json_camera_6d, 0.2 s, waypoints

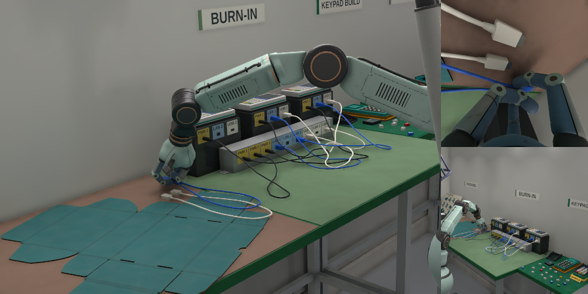R -130 102 1600, -18 80 58, -69 -52 50, 14, tips 0 28 100, 8 2 128, -9 3 129. Base. Camera 1338, -6 -96 -27
{"arm": {"position": [-0.130, 0.102, 1.600], "rotation": [-0.695, 0.309, -0.649, -0.695, -0.521, 0.496], "gripper": 0.014, "thumb": [0.000, 0.028, 0.100], "index": [0.008, 0.002, 0.128], "middle": [-0.009, 0.003, 0.129]}, "base": [0.000, 0.000, 0.000]}

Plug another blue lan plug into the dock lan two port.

{"arm": {"position": [-0.127, 0.069, 1.586], "rotation": [-0.701, 0.308, -0.643, -0.689, -0.522, 0.502], "gripper": 0.000, "thumb": [0.000, 0.028, 0.100], "index": [-0.002, 0.001, 0.122], "middle": [0.000, 0.002, 0.123]}, "base": [0.000, 0.000, 0.000]}
